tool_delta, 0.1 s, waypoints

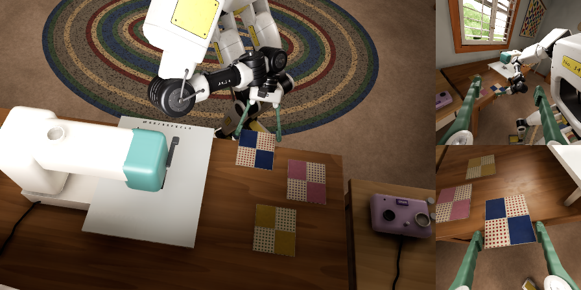R 170 970 608, -10 74 -66, -99 0 15, 124. L 542 531 771, -87 26 -42, -45 -9 89, 124. Camera 985, 3 86 50, 100 -4 0

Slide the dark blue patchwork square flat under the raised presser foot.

R501500499501500499484 L500500500
